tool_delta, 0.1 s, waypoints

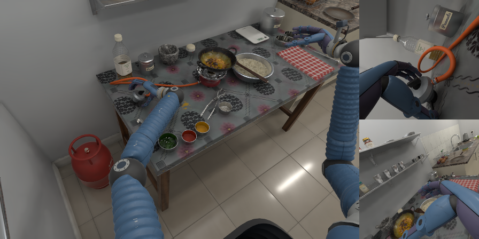R 465 436 797, -79 35 50, 54 1 84, 116, tips 15 -27 139, 23 111 142, 6 111 142, -11 112 137. L -175 829 829, -69 72 6, 54 57 -62, 92, tips 14 11 141, 23 -96 142, 6 -96 142, -10 -97 137. Camera 1633, 4 77 64, 100 -5 0

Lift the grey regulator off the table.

R501500501500500500500 L500501503501500500498t501502502i500503500m500502500r500502500
